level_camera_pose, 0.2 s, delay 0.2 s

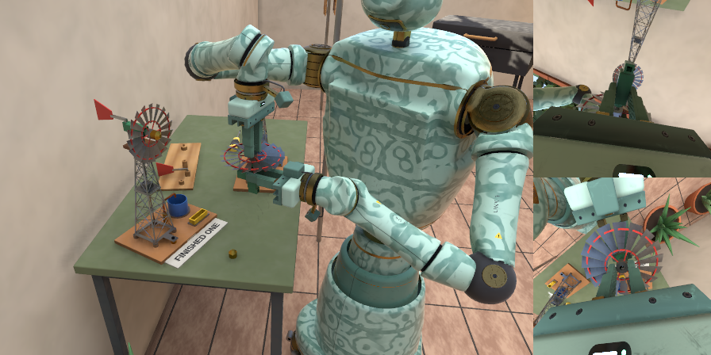R -28 400 791, 0 100 1, -48 1 -88, 21. L -23 462 789, -88 3 48, -48 1 -88, 21. Base. Camera 729, 0 51 86, 100 0 0
R493600448500600501452501412021 L494616447412503548452501412021 B500500500

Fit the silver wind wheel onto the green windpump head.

R493601448500600500452501412000 L494616447412503548452501412000
